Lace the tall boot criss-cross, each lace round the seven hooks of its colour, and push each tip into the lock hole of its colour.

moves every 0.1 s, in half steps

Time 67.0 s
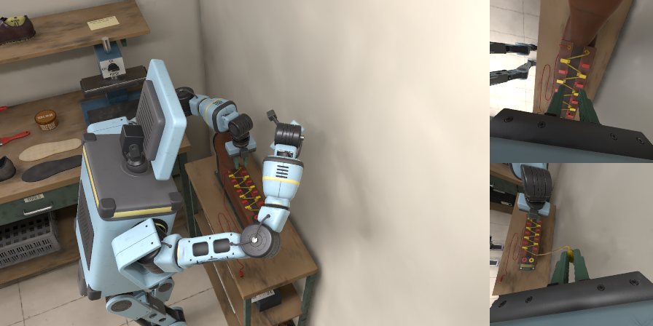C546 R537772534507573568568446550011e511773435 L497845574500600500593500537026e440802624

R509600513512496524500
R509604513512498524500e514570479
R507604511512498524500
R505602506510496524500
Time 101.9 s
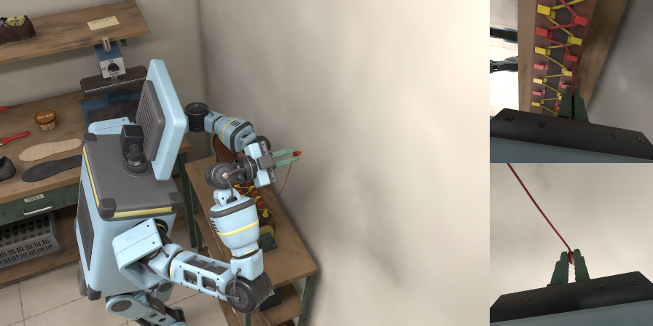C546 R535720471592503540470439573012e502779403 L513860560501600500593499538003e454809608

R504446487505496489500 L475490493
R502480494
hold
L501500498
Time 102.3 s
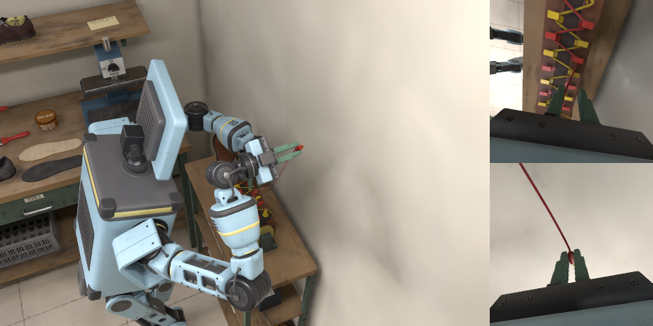C546 R536716470591499541467439572012e502778403 L511859560500600501593500538026e453809609

R500498500501500498500 L501500482
R501498498 L503496463e514492479
R501498496 L507482450e522484469
R501498496 L512464445e526478460
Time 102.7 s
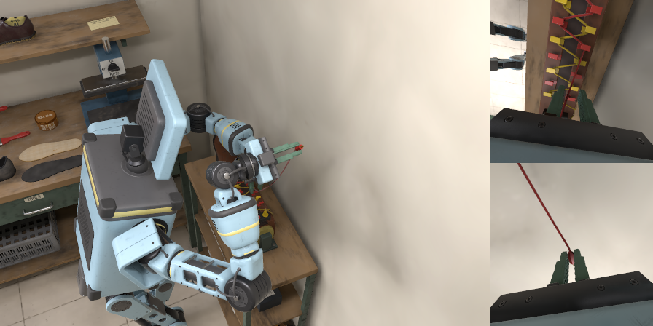C546 R536715469591498541467439572012e502778403 L512856551500600501593500538026e456807605

L516452438e529474452
L519448437
L517446436
L515448442
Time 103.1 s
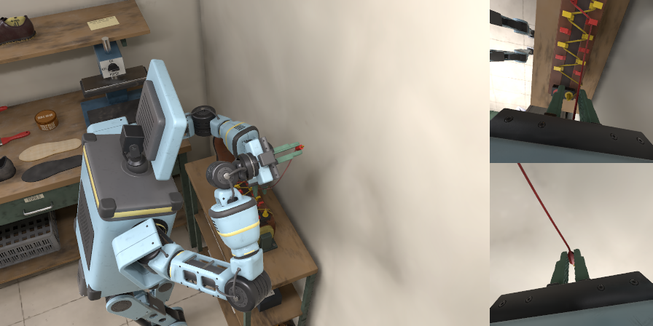C546 R536715469591498541467439572012e502778403 L516845538500600501593500538026e462801594

L512456453
L510468467
L505484483
L502494494
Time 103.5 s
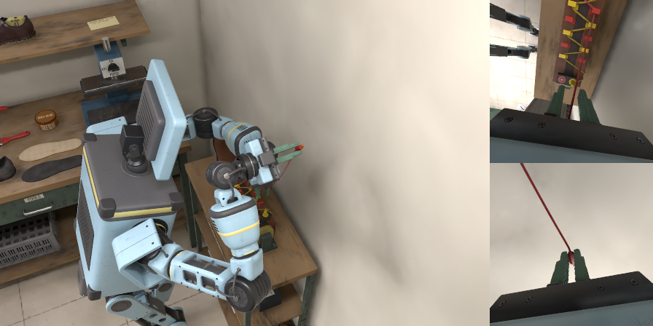C546 R536715469591498541467439572012e502778403 L517839532500600501593500538026e465797586

hold
L500500500500500500474
hold
hold
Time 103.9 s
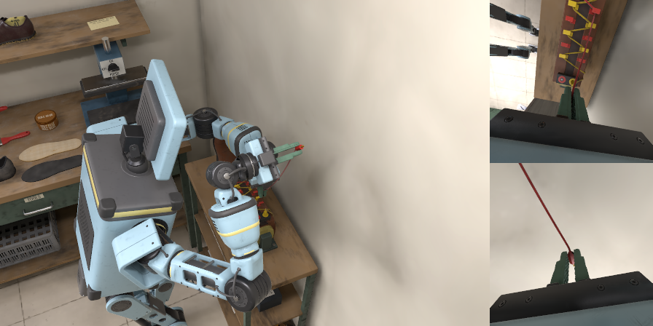C546 R536715469591498541467439572012e502778403 L517839531500600501593500538003e465797586

hold
R499502502
R498512508499500502500
R497522512498502506500
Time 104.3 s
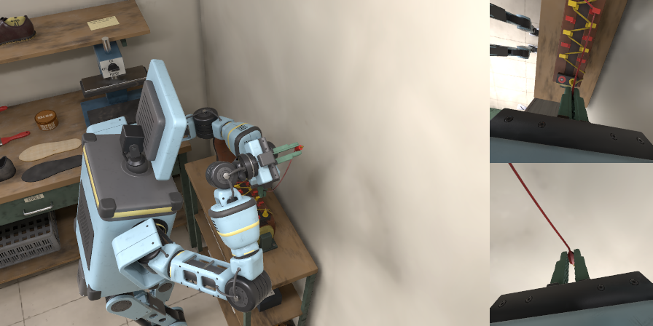C546 R536717470591500541468439572012e502778403 L517839531500600501593500538002e465797586

R499518510
hold
hold
hold
hold
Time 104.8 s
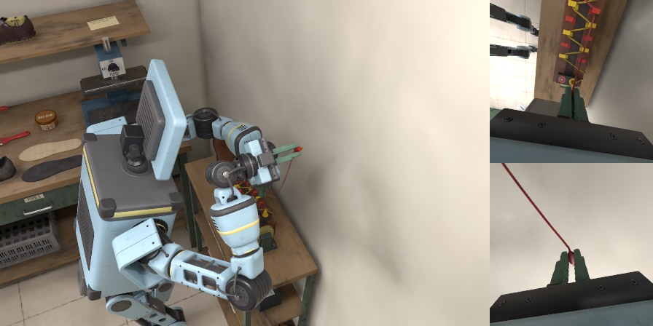C546 R536718471592501540469438572012e502778404 L517839531500600501593500538002e465797586

hold
hold
hold
hold
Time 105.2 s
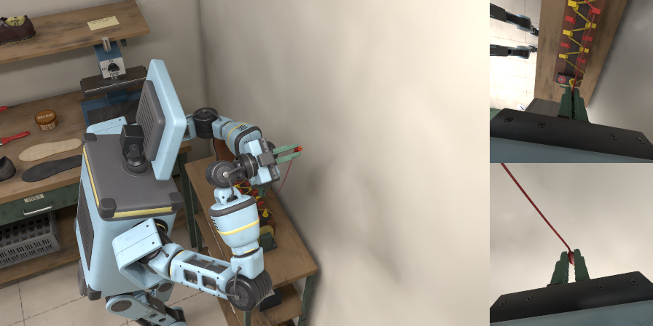C546 R536718471592501540469438572012e502778404 L517839532500600501593500538002e465797586

hold
hold
R499514502498500501500 L481496507498502499500
R496530505496502505500 L458492515
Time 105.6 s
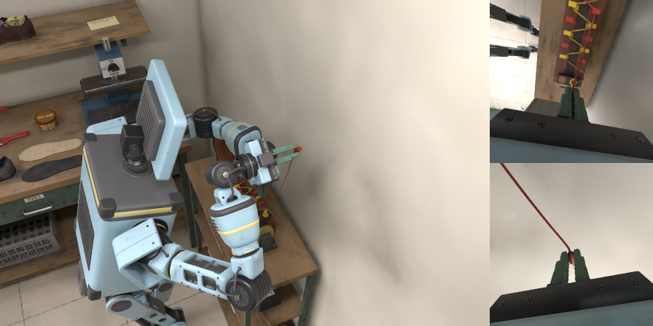C546 R536719471592502540469439573012e502779403 L516839532500600500593500537002e465797588

R496532507496502507500 L435486522e477492556
R496530507496502507500 L420480524e469470564
R498542508495504509500 L416482529e464470565
R497558510495504511500 L416492529e466488559
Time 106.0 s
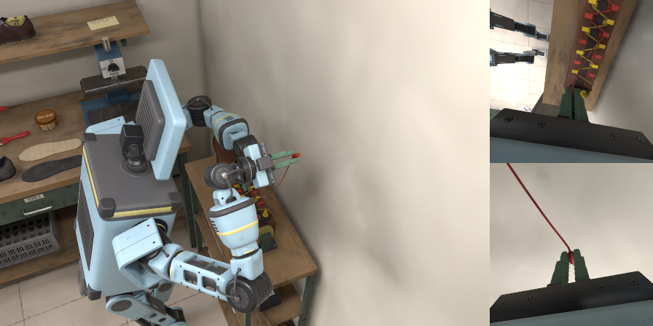C546 R535727473592508538474439575011e502780403 L500835537501600500593499537002e458793601

R496574513492506514500 L419510520
R495586517491506516500 L420530510
R492592519494506519500 L420544510
R492596519500506523500e505522497 L423554515
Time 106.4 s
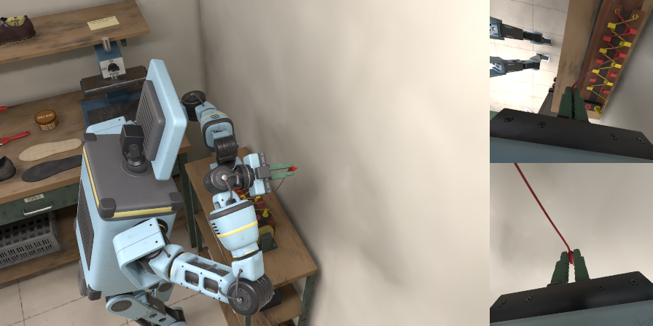C546 R534745476592520534484441579011e504784403 L483840541501600500593500537002e452796611

R492598521501506525500 L428564518
R490596518501506525500e502516499 L436570521
R493588517501506523500e498510491 L446578520
R494572513501504519500e499510496 L461584513
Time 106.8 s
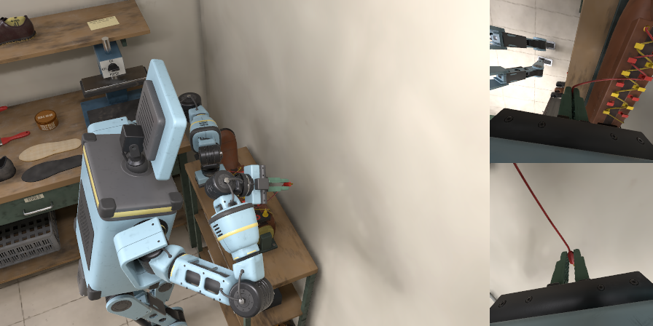C546 R532765480588536530499438579011e504788402 L468855545500600499593500537002e446805618

R495554509500502515500e503512503 L475590507
R498538506499502510500e503510503 L489584503
R499524504500502506500 L499566498
L510542488
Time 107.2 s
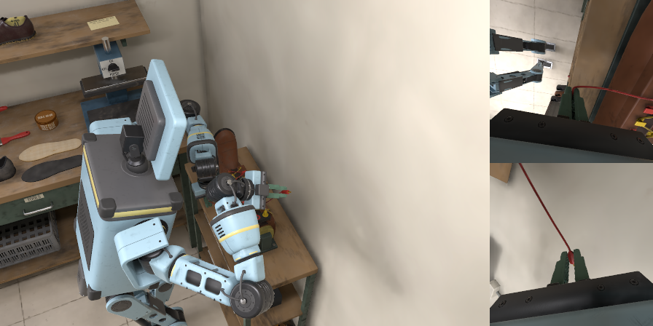C546 R531775482586543528505438578011e504790403 L465873545500600499593500537002e443816620

R501496498500500500500 L527520466
R502484492499498496500 L543506446
R505472489500498492500 L560498438
R505462489501498490500 L570498441
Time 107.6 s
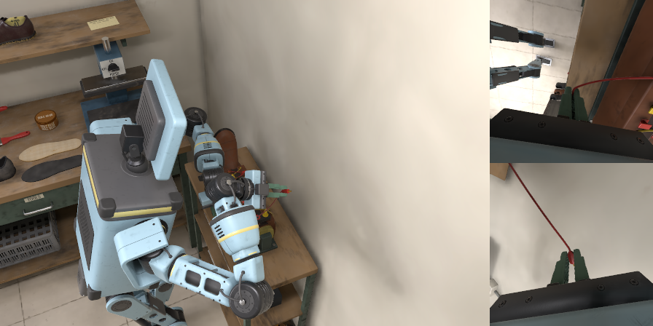C546 R532772481587541529503438578011e504789402 L473876536500600500593501537002e451818609

R505454489499496489500 L568496453e540490443
R503452488500496487500 L555492468
R504448487500496485500 L535470481
R506446487500496485500 L519444491
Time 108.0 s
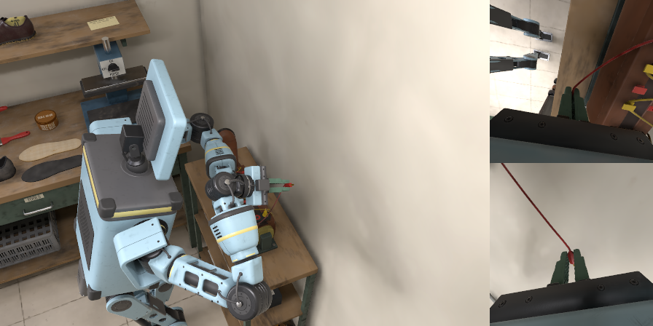C546 R533761478589533531495439579011e502787400 L485873528500600500593500537002e458816600

R506444487500498485500 L518422503
R506442487498498485500 L525414514
R504444487498496487500 L532414526
R505454489499496489500e492486493 L538426534
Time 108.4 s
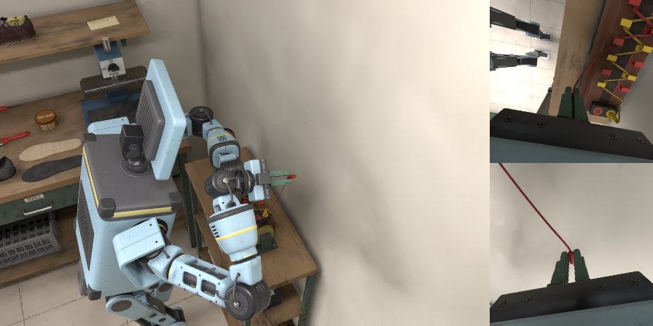C546 R534749475591524533487440579011e501785399 L491855531500600499593500537002e459806600

R505462491501498490500 L551444538
R502474492500500494500 L565460540
R501492496 L576478545e503478497
R500512500499500502500 L581490551e504484495
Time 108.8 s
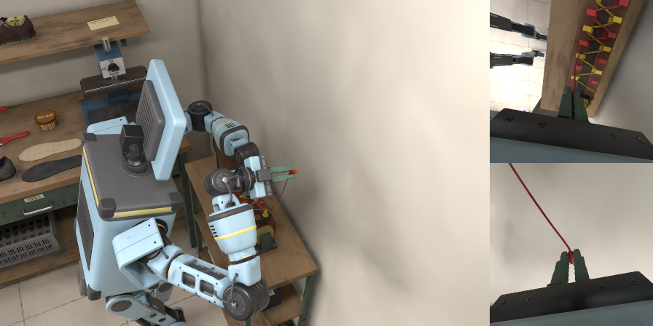C546 R534743473592519534483441579011e500783399 L504846540499600500593501537002e459800601

R498530506500502506500 L577506558e501496496
R497542510501502511500 L571518563
R496558513502502515500 L562534564
R495572515501504517500 L554550564501500498500
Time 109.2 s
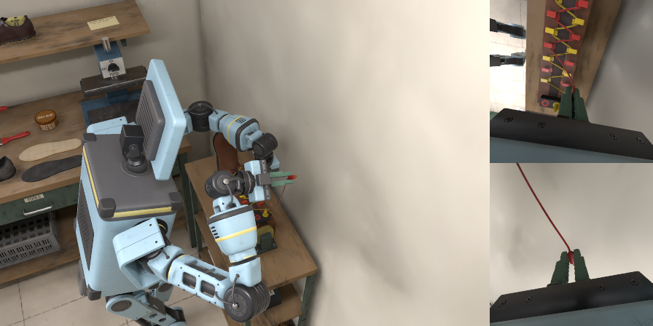C546 R534752475591526533489440579011e501785398 L520849553499600500593501537002e460801600

R494574515501506519500 L543562561
R494572515501506519500 L532572553
R494556513502504515500e503510503 L520580537
R495542509501502511500 L510584522
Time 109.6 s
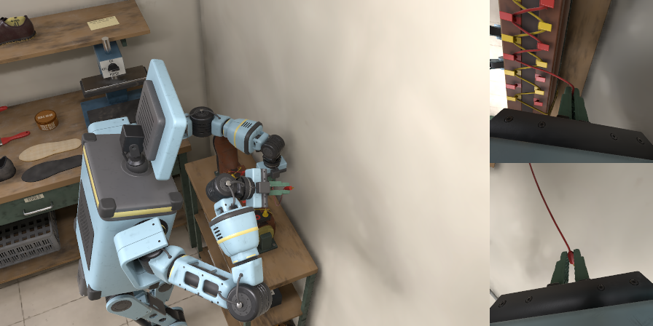C546 R533767478588537530500438578011e503789400 L527865564500600500593501537002e459809600

R496526505500500508500 L505566506
R498514501 L501548490
R500498500500500500500 L504524464e510506480
R501488496499500496500 L503508440e516498467
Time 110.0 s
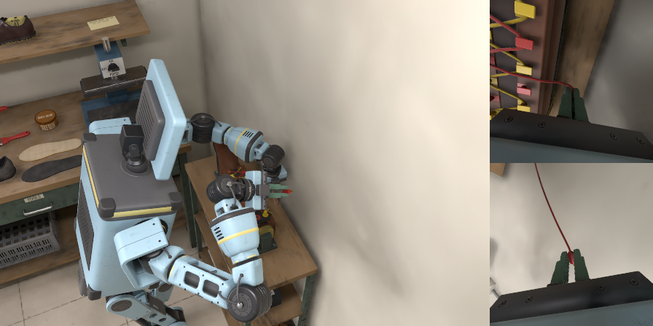C546 R532770479587540529502438579011e503790400 L528876562500600500593500537002e460814597

R502478494500498494500 L496496436
R502468492500498492500 L489486447
R504462493501498490500 L487468465
R505452491500498487500 L491442481
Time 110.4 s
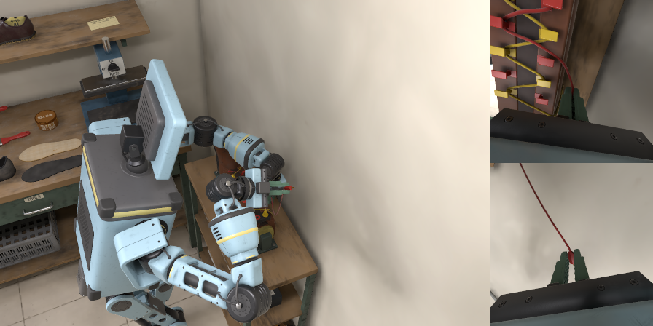C546 R533764478589535531497438579011e502788399 L526872550500600500593500537002e462812592

R505446489498496487500 L478432489
R503442488498496485500 L461438491
R506426485499496481500e490480491 L455456489
R507416483500496479500 L460476488499500502524
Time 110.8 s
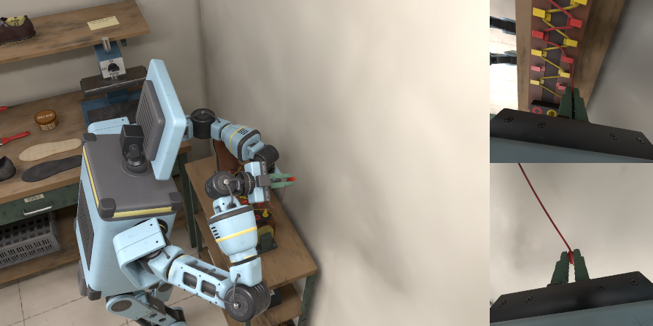C546 R534750475591524533488440579011e501785399 L520859548501600500593499537002e460807597

R504444487500498487500 L476490491
R502482494499498496500 L491498495
R502498499 L500500500
L501500498
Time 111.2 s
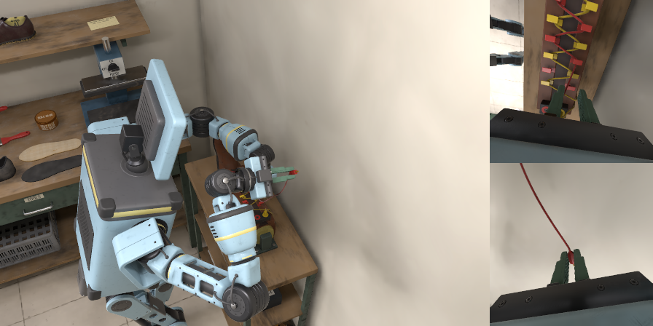C546 R535743473592519534483441579011e500783398 L516858547500600500593500537026e460807599

L499500481
R500498500 L501498463
R501498498 L507486448e519486464
R501498496501500498500 L511472441e522476452
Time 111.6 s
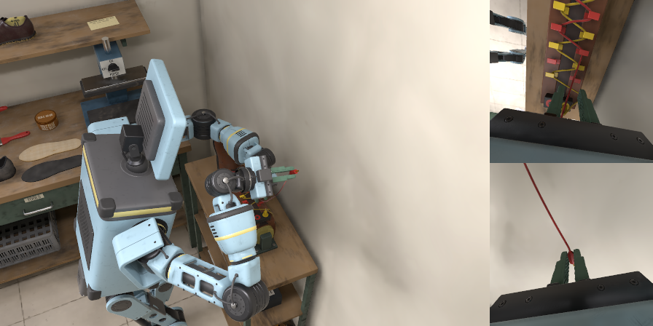C546 R535743473592519534483441579011e500783398 L517857540500600500593500537026e462806594

R501498498 L514460437
L515446434
L515446436
L516444440
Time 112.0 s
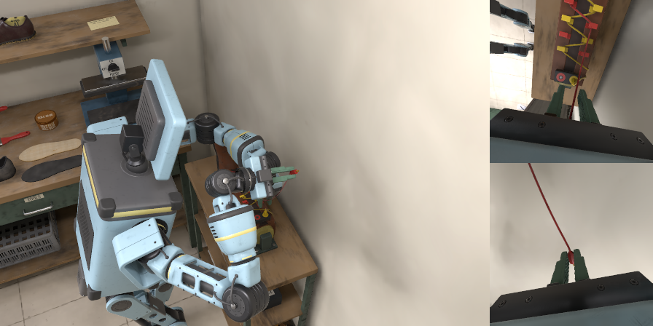C546 R535743473592519534483441579011e500783398 L520846526500600500593500537026e467799580

L513454450
L508468465
L503482482
hold
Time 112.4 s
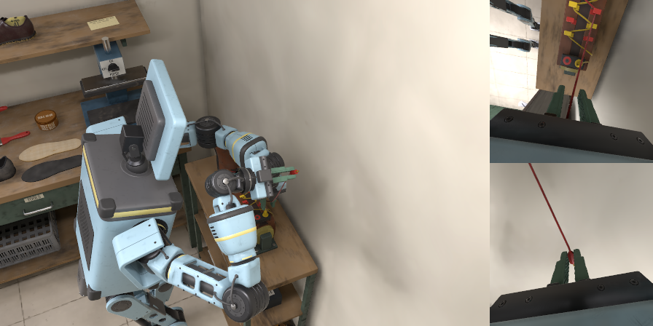C546 R535743473592519534483441579011e500783398 L522839518500600500593500537026e468795571

hold
L502502501500500500474
hold
L500500500
